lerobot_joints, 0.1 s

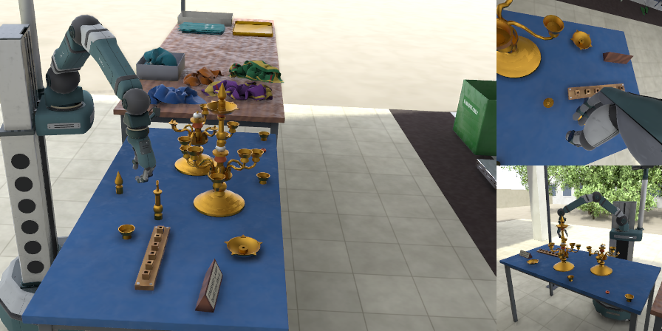R joints 66 44 75 61 -3, 302 -505 193, -28 53 -81, 37 -71 -59, 22, tips 15 29 124, 21 65 125, 4 65 125. Torso joints 582. Base. Camera 260 -2044 931, 22 88 -42, 97 -22 4
{"j1.pos": 65.8, "j2.pos": 43.8, "j3.pos": 74.7, "j4.pos": 60.9, "j5.pos": -3.4, "grip.pos": 23, "thumb_x.pos": 15.4, "thumb_y.pos": 28.6, "thumb_z.pos": 124.4, "index_x.pos": 21.4, "index_y.pos": 65.5, "index_z.pos": 125.3, "middle_x.pos": 4.1, "middle_y.pos": 65.1, "middle_z.pos": 125.1, "t1.pos": 581.7, "forward.pos": 0.0, "left.pos": 0.0, "turn_left.pos": 0.0}

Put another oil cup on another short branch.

{"j1.pos": 69.5, "j2.pos": 52.9, "j3.pos": 64.4, "j4.pos": 62.1, "j5.pos": -3.1, "grip.pos": 23, "thumb_x.pos": 15.3, "thumb_y.pos": 28.9, "thumb_z.pos": 124.6, "index_x.pos": 21.4, "index_y.pos": 65.6, "index_z.pos": 125.3, "middle_x.pos": 4.1, "middle_y.pos": 64.6, "middle_z.pos": 125.2, "t1.pos": 581.7, "forward.pos": 0.1, "left.pos": 0.0, "turn_left.pos": 0.0}
